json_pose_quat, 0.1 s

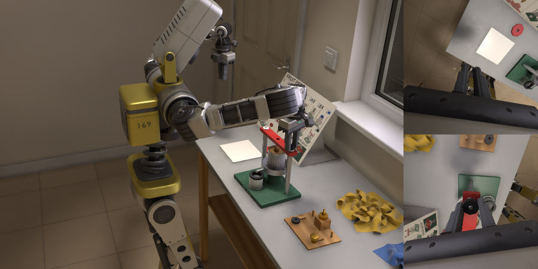R 449 -172 235, 0 0 -100, -93 -37 0, 29. L 370 335 322, 0 0 -100, 33 -94 0, 12. Base. Camera -305 -1435 1074, 27 83 -48, 95 -31 -1
{"right": {"position": [0.449, -0.172, 0.235], "rotation": [0.001, -0.828, 0.561, -0.001], "gripper": 0.029}, "left": {"position": [0.370, 0.335, 0.322], "rotation": [0.000, 0.986, 0.169, -0.001], "gripper": 0.012}, "base": [0.000, 0.000, 0.000]}

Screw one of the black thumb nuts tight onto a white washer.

{"right": {"position": [0.447, -0.171, 0.235], "rotation": [0.001, -0.822, 0.570, -0.001], "gripper": 0.000}}
